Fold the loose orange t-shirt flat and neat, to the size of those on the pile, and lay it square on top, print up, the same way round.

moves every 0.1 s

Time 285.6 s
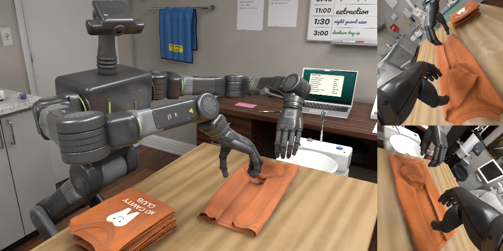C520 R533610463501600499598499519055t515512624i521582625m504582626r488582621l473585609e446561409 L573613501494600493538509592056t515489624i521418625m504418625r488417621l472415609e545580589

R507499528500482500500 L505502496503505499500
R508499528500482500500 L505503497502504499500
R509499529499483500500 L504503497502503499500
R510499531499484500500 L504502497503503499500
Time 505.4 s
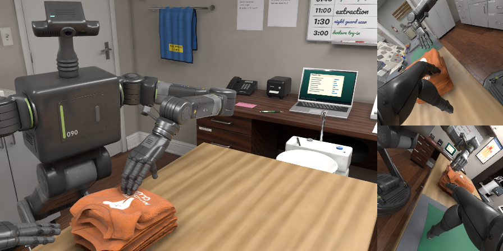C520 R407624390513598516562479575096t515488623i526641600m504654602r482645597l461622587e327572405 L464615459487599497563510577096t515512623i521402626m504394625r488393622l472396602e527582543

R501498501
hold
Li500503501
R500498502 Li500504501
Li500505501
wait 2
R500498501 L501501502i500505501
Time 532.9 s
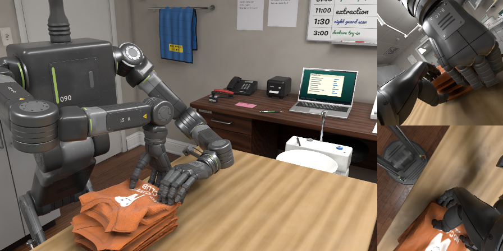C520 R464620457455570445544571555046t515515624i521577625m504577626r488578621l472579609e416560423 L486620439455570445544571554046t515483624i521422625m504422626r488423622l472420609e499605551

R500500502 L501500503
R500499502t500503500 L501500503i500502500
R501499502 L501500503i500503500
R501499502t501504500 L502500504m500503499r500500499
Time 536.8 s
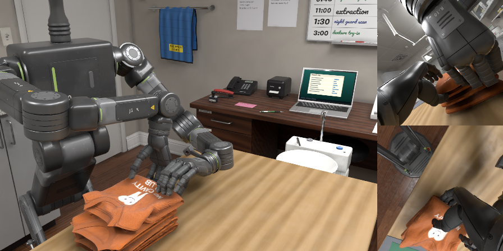C520 R464613456449559438538581545045t515517624i521577625m504577626r488578621l472579609e421556427 L485613438449559438538581546045t515483624i521423625m504423625r488423622l472420609e496608549

R498493499501500499500 L498493499501500499500
R498494499501500499500 L498493499502500499500
R497495499501500499500 L498495499
R497495499501500499500 L498495499501500499500
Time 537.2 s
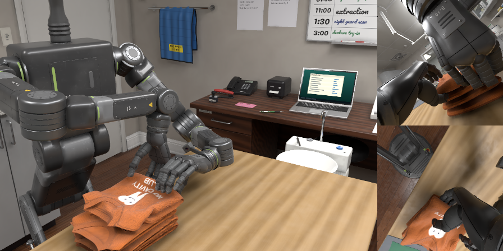C520 R463611455449560438538580547045t515517624i521577625m504577626r488578621l472579609e420555426 L485611438449561439539579547045t515483624i521423625m504423625r488423622l472420609e497607549

R498495499501500499500 L497495498501500499500
R498495499501500499500 L497495498
hold
hold
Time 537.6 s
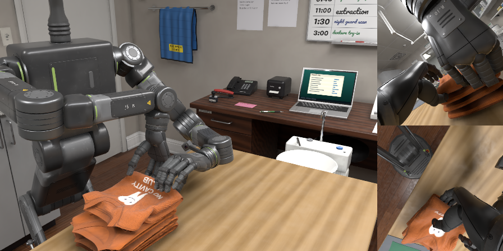C520 R463610455450562439539579548045t515517624i521577625m504577626r488578621l472579609e419554425 L484610437450562440539579548045t515483624i521423625m504423625r488423622l472420609e498606548

R499499500
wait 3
Rt500505500i500496500m500494499r500495500l500496500 Lt500495500i500505500m500504500r500505500l500504500
hold
Ri500496500r500495500l500496500 Lt500495500m500504500r500506500l500504500
Rt500503500i500496500m500495500r500495500l500495500 Lt500496500i500504500m500504500r500506500l500504500
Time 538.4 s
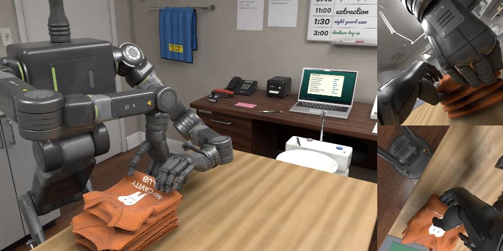C520 R463610455450562439539579548036t515521624i521573625m504572625r488573622l472575609e419554425 L484610437450562440539579548037t515479624i521428625m504427625r488428622l472424609e498606548

Rt500503500i500496500r500495500 Lt500496500i500504500m500504500r500506500l500505500
Ri500496500m500496500r500495500l500495500 Lt500496500i500504500m500504500r500506500
Rt500503500i500496500m500495500r500495500l501495500 Lt500496500i500504500m500504500r500506500l500505500
Rt500503500i500496500r500495500l501494500 Lt500496500i500504500m500504500r500506500l500505500
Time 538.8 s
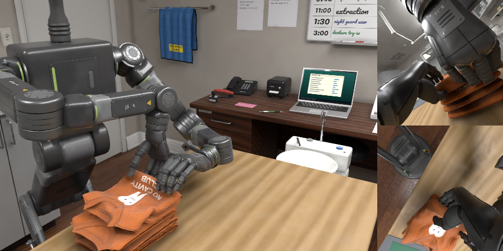C520 R463610455450562439539579548028t515524624i521568625m504567625r488567622l472570609e419554425 L484610437450562440539579548028t515475624i521432625m504432625r488435622l472429609e498606548

Rt500503500i500496500m500496500r500495500l500495500 Lt500496500i500504500m500504500r500506500l500505500
Rt500504500i500496500m500495500r500495500l500495500 Lt500495500i500504500m500504500r500506500l501506500
Rt500504500i500496500r500495500l500495500 Lt500495500i500504500m500504500r500506500l501506500
Rt500504500i500496500m500495500r500495500l500494500 Lt500495500i500505500m500504500r500506499l500506500
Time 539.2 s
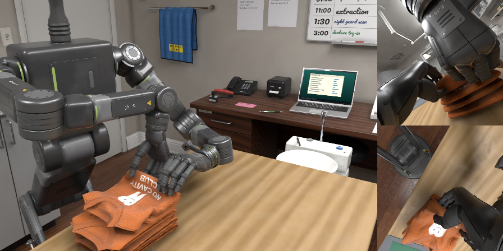C520 R463610455450562439539579548019t515528624i521563625m504561625r488561622l472563609e419554425 L484610437450562440539579548018t515470625i521437625m504437625r488442622l473437609e498606548

Rt500504500i500496500m500495500r500495500l500494500 Lt500495500i500505500m500504500r500506499l500506500
Rt500504500i500496500m500495500r500495500l500494500 Lt500495500i500505500m500504500r500506500l500506500
Rt500504500i500496500m500495500r500495500l500494500 Lt499495500i500505500m500504500l500506500
Rt500504500i500495500m500495500r500495500l500494500 Lt499494500i500505500m500504501r500505500l500506500
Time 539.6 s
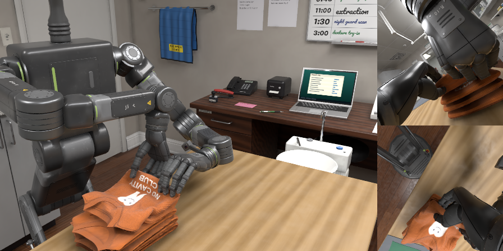C520 R463610455450562439539579548010t515532624i521559625m504556626r488555622l472556610e419554425 L484610437450562440539579548008t515465625i521442626m504441625r488449622l472444610e498606548

Rt500505500i500495500m500495500r500495500l500494500 Lt500493500i500506500m500504501l500506500
Rt500506500i500495500m500494500r500495500l501495500 Lt500492499i500507499m500505500l500505500
Rt500507499i500494499m500494499r500495500 Lt500495498i500508498m500507499
Rt500503499i500493499m500494499 Lt500495498i500505499m501507499
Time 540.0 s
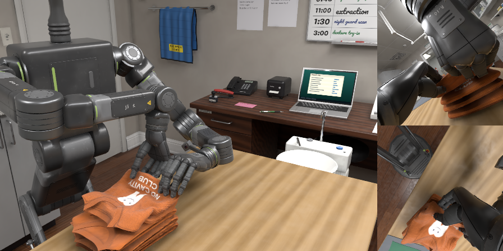C520 R463610455450562439539579548006t515533625i521556626m504552627r488550622l472550610e419554425 L484610437450562440539579548005t515465626i522444627m503444626r487451622l472450610e498606548

Ri500493499 Lm501507499
Ri500493499r500498499 Lt500489497i499505498m501503498
Rt500512497i499495498m500496497 Lt502474491i498513495m500506496
Rt502526492i499489496m500493496 Lt504462483i498520491m501509494
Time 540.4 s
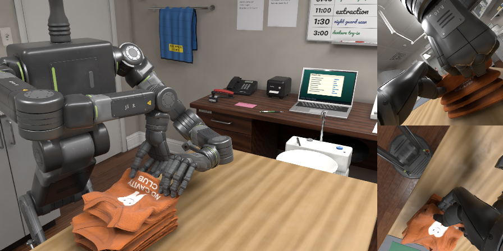C520 R463610455450562439539579548005t515530626i521551626m504550627r487548622l473549610e419554425 L484610437450562440539579548004t515466626i521446626m504447626r488452622l472451610e498606548

Rt504539484i498483492m501489494 Lt505457479i498523490m501512494
Rt505541480i498480490m501488493 Li499523489
Rt505541480i497479490m501487493
hold
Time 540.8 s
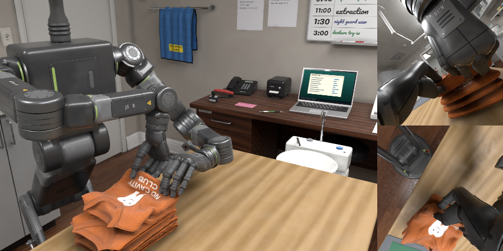C520 R463610455450562439539579548002t516534625i521552626m508551627r487548622l473549610e419554425 L484610437450562440539579548003t515464626i520446626m505447626r487451623l472451610e498606548

hold
Rm500485493
Rt505541480
Rm501485492
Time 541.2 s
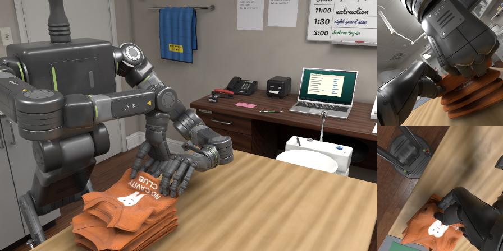C520 R463610455450562439539579548002t516534625i522552626m505551627r487548622l473549610e419554425 L484610437450562440539579548002t515464626i520446626m505447626r487450623l472451610e498606548

hold
hold
hold
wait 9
R499496501502500499500 L500496501501500498500
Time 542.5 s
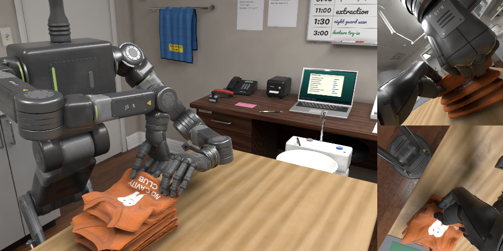C520 R463609455450562439539579548002t515534625i522552626m504551627r487548622l473549610e419554425 L484610437450562440539578548002t515464626i520446626m505447626r487450623l472451610e498606548

R500493502503500498500 L500493502503500497500e509491504
R501491503503500497500 L501490503504500497500e512489505
R501490503504500496500 L501489503504500497500e511489504
R501489503504500496500 L501489503504499497500
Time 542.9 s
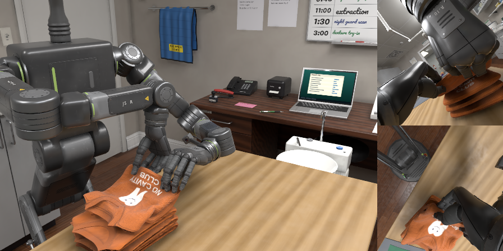C520 R464606456453567443543574552002t515534625i522552626m504551627r487548622l473549610e418554424 L485607438453567443543574552002t515464626i520446626m505447626r487450623l472451610e502603550

R500488502504500496500 L500488502504500496500
R499487501505500496500 L500488502504500496500
R499486500505500496500 L499486501505500495500
R499486500506500496500 L498486500506500495500
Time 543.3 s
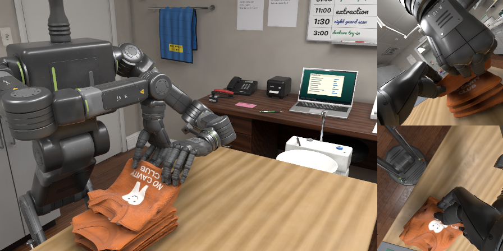C520 R465602457456572447546569556002t515534625i522552626m504551627r487548622l473549610e415552421 L486603439457572447546569556002t515464626i520446626m505447626r487450623l472451610e506598551

R498486499506500495500 L498484499506500495500
R497485498506500495500 L497484498506500495500
R496484498506501495500e488494490 L497483498506500495500
R496483498507501494500 L496483498507500494500
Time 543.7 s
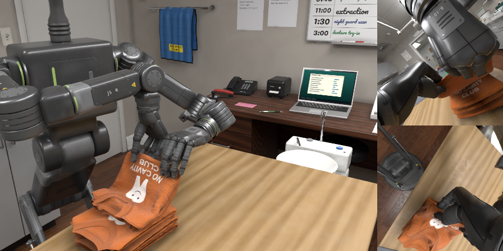C520 R464596457462580454551560562002t515534625i522552626m504551627r487548622l473549610e411551418 L485596439462580454551559562002t515464626i520447626m505447626r487450623l472451610e510591548

R497483497507500494500 L497483498507500494500
R496483497507500494500i497477489 L496483497507500494500
R496483497507500494500 L496483497507500494500
R496483497507500495500 L496482497507500494500
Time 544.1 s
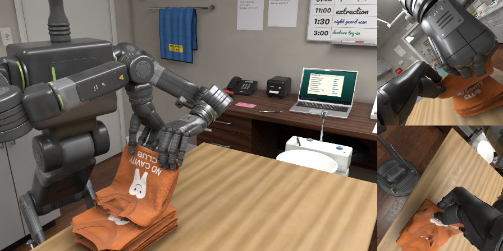C520 R464590456469587462556548568002t515534625i521552626m504551627r487548622l473549610e405550413 L485590438470588462556548568002t515464626i520447626m505447626r487450623l472451610e514583544

R496483497506500495500 L496482497506500495500
R495482497506500495500 L495482496506500495500e507478487
R495483496506500495500 L495483496506500495500
R495483495506500495500 L495482496506500495500
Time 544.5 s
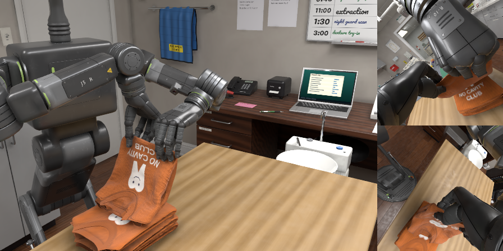C520 R463584454475592470558539571002t515535625i521553626m504551628r487548622l473549610e400550410 L483584436476592470558539571002t515464626i520447626m505447626r487450623l472451610e517575539

R494483495506500495500 L495482495506500495500
R494483495506500495500 L494483495506500495500
R494483495506500495500 L494483495506500495500
R494484495506500495500 L494483495506500495500
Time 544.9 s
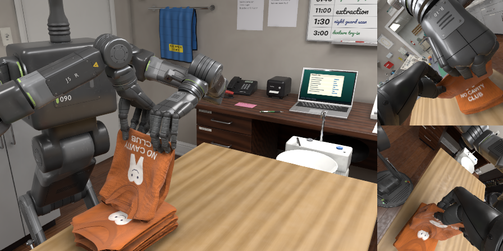C520 R461577452482596478561528574002t515535625i521553626m504551628r487548622l473549610e395550408 L482578435482596478561528574002t515464626i520447626m505447626r487451623l472451610e518568533

R495484495506500495500 L494483495506500495500t505458478
R495484495505500496500 L495484495505500495500
R495484496504500497500 L495485496504500496500
R495485496503500497500 L495485496503500497500
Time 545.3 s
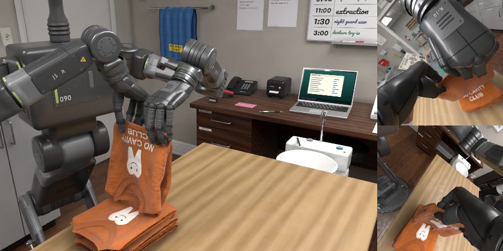C520 R460571451487598485562520576002t515535625i521553626m504551628r487548622l473549610e391550406 L480572433488598484562520576002t515464626i520447626m505447626r487451623l472451610e517561527

R495486496503501497500 L495485496503500497500
R495486496503501498500 L495486496503500497500
R495486496503500498500 L495486496503500498500
R495487496503500498500 L496487496503500498500
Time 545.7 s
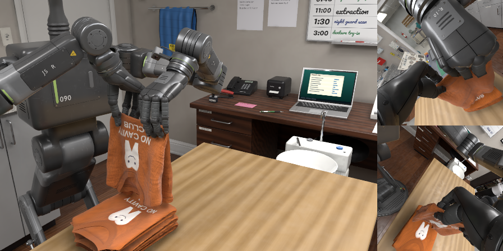C520 R458566449491599489563515576002t515535625i521553626m504551628r487548622l473549610e388549405 L479566431491599489563515577002t515464626i520447626m505447626r487451623l472451610e516555522

R495488496503500498500 L495487496503500498500
R496489496502500498500 L495489497502500498500
R496489496502500498500 L496489497502500498500
R496489497502500498500 L497490497502500498500
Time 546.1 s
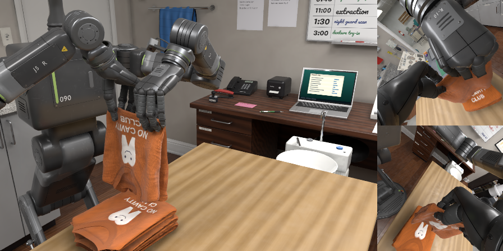C520 R457562447493599492563510577002t515535625i521553626m504551628r487548622l473549610e386549404 L477562429494599492563510577002t515464626i520447626m505447626r487451623l472451610e514551518

R496490498502500498500e494496498 L496490497502500498500
R497492498502500498500 L496491497502500498500
R497493498 L497492498
R498495499 L498494500501500499500
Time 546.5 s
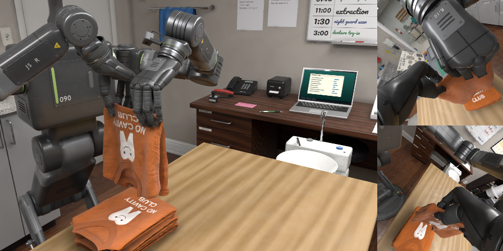C520 R456559446496600494563507577002t515535625i521553626m504551628r487548622l473549610e383547403 L476559428496600494563507577002t515464626i520447626m505447626r487451623l472451610e512547515

hold
hold
L500499501
hold
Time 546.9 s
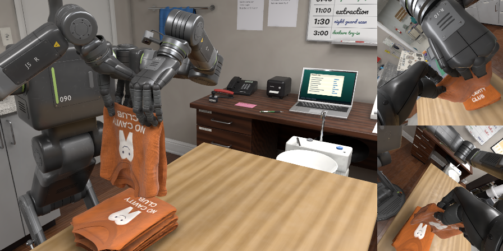C520 R456559446495600494563507577002t515535625i521553626m504551628r487548622l473549610e383547403 L476559428496600495563507577002t515464626i520447626m505447626r487451623l472451610e512547514

hold
hold
R500499502 L500499502
hold
